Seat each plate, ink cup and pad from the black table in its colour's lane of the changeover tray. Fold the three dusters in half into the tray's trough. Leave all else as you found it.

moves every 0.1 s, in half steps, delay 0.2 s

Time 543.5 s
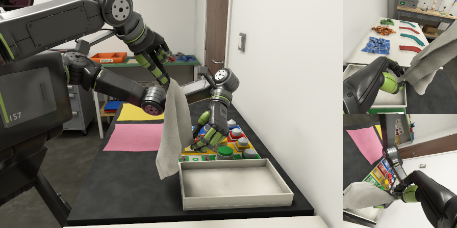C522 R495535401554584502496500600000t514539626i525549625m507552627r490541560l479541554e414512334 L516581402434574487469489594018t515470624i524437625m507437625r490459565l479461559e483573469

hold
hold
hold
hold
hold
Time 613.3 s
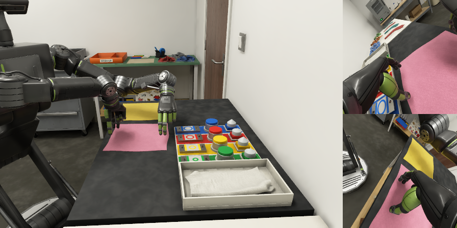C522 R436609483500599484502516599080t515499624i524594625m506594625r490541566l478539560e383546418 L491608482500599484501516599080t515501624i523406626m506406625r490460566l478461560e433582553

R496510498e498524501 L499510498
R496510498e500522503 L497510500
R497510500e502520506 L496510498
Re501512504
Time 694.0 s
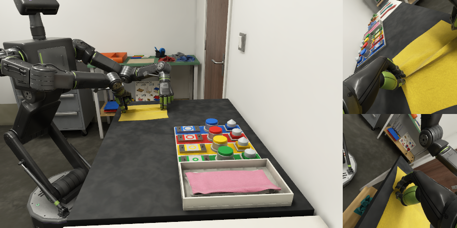C522 R435616553517598503495498600000t516541622i524558624m506555624r490542556l478542551e377552479 L488615561500600500489500599000t516462625i524449626m506450625r490460562l479461556e429584626

Ll500500498
R498502497 Lr500499497
Ll500499498
hold
Lr499499499
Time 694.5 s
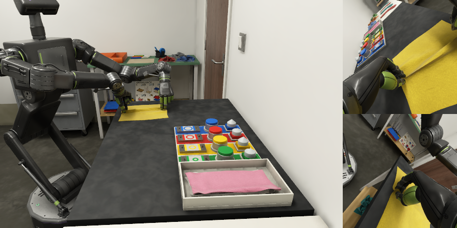C522 R435616553517599503495498600000t515541622i523557625m506555624r490543556l478542551e377552479 L488615561499600500490500599000t516462625i524449626m506450625r491459557l479461552e429584626

Ll500499499
Lr499499499
Lr500499499
Lr500498499l500499500
L496500498
R498500497 L496498498l500499500
R498498497 L496496498
Lm500505498
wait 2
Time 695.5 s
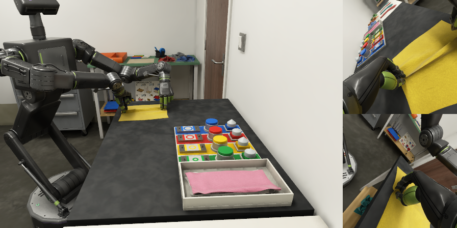C522 R435616552517599503495498600000t515541622i523557625m506555624r490543556l478542551e376552479 L488614561499600500490500599000t515462625i524449626m506450625r490457556l478458551e429584626

hold
Lt501486495
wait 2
R497496500
R497492500 L497494500
R497488500 L497488500
R497484500 L499482498
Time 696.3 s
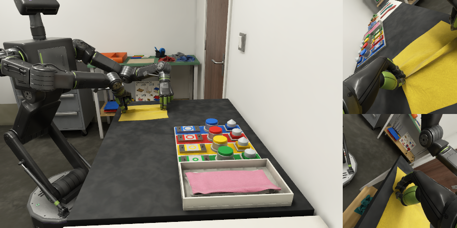C522 R435616552517599503495498600000t515541622i523556624m506555624r490543556l478542551e376551479 L488614561499600500490500599000t516462625i524449626m506450625r490457556l478458551e429584626

R497480500 L499478498
R497478500 L497476500
R497476500 L497476500
R497476500 L497476500
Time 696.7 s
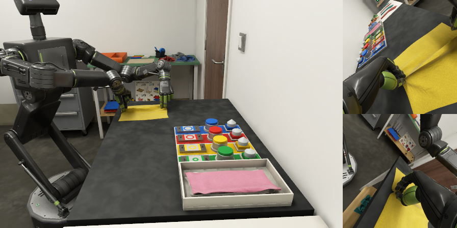C522 R435613552517599503495498600000t516541622i523556624m506555624r490543556l478542551e376549478 L488611561499600500490500599000t516462625i524449626m506450625r490457556l478458551e430582626

R497478500 L497478500
R497486500 L497486500
hold
hold
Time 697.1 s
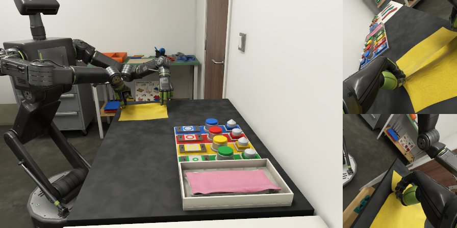C522 R435609552517598503495498600000t516541622i523556624m506555624r490543556l478542551e376547478 L488607561499600500490500599000t516462625i524449626m506450625r490457556l478458551e430581626

R497486500500498497500 L497486500500500497500e498488501
R496474501499498496500 L497472500500498493500
R496464501500496493500 L497462500500498490500
R494460499500494493500 L494460499502498489500
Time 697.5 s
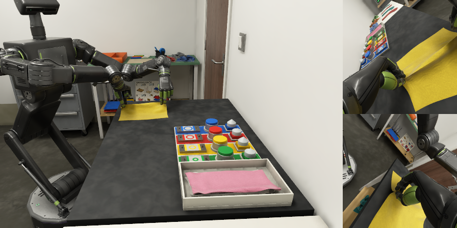C522 R435607552518598503494498600000t516541622i523556624m506555624r490543556l478542551e376546478 L488606561500600500490500599000t516462625i524449626m506450625r490457556l478458551e430580626

R496450498500494493500 L494450499502498489500
R496448498500494493500 L494448499502496489500
R496450498500494493500 L496448498502496489500
R499450498500494493500 L498450497501498487500
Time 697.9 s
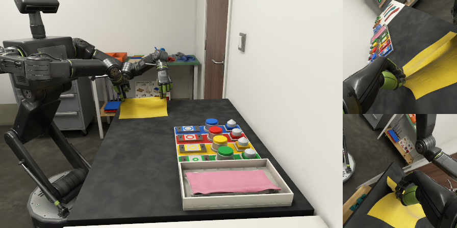C522 R435597552523597503490499600000t516541622i523556624m506555624r490543556l478542551e375540476 L488596561509600501488500599000t516462625i524449626m506450625r490457556l478458551e431577629

R502456496499494491500 L502454496501498487500
R508458494500496490500 L508460494504498488500
R516464491501496492500 L514464492502498489500
R521468488501498494500 L519468489500498490500
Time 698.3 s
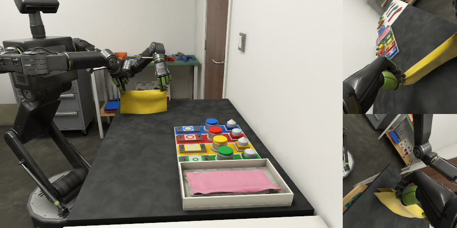C522 R436588552528596504486500599000t516541622i523556624m506555624r490543556l478542551e374536475 L488587560517599502486500599000t516462625i524449626m506450625r490457556l478458551e432575629

R527474486499498496500 L527474486502498489500
R533478484501498494500 L531478485502500489500
R534482483501500494500 L536480484500500490500
R538482481501500494500 L539482482501498492500
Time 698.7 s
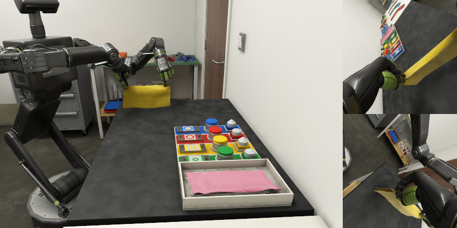C522 R442581549533594505484500599000t516541622i523556624m506555624r490543556l478542551e375535477 L494580558526597504484500599000t516462625i524449626m506450625r490457556l478458551e435569625

R540482481501500494500 L539482482502498489500
R539484482501498494500 L539484482502500489500
R538484481501498494500 L539484482500500490500
R538484481501500494500 L539482482500498490500
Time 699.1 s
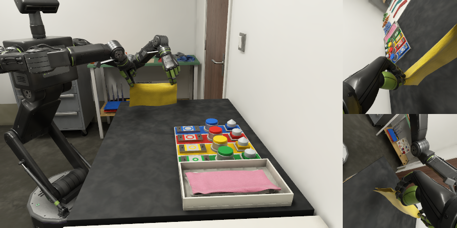C522 R452578546537593507484499599000t516541622i523555624m506555624r490543556l478542551e378535481 L504576555532595506483500599000t516462625i524449626m506450625r490457556l478458551e437564618

R539484479501500494500 L539482482502498489500
R540482481500500493500 L539484482502500489500
R539482482 L539484482502500489500
R538482481499498496500 L537484483500498490500
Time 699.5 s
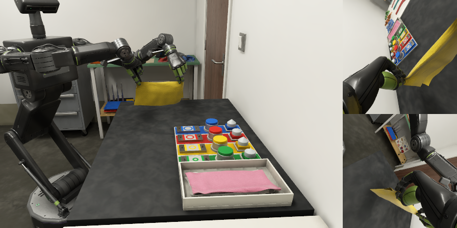C522 R461575542540591508483499598000t515541622i523555624m506555624r490543556l478542551e381535487 L514573551538592507483500598000t516462625i524449626m506450625r490457556l478458551e438557611

R536484482501498494500 L534484483500498490500
R530486484501500494500 L531486485501500492500
R521488488499500496500 L524488488501500492500
R514490492 L514490492
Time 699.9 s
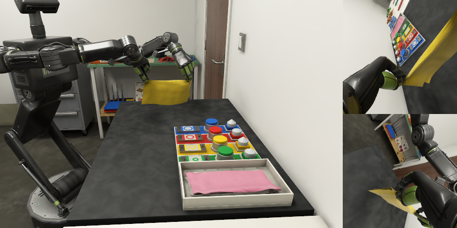C522 R470572538543590509481499598000t515541622i523555624m506555624r490543556l478542551e385535497 L523571548544590508482500598000t516462625i524449626m506450625r490457556l478458551e438548603

R505494497 L505494497
hold
hold
hold
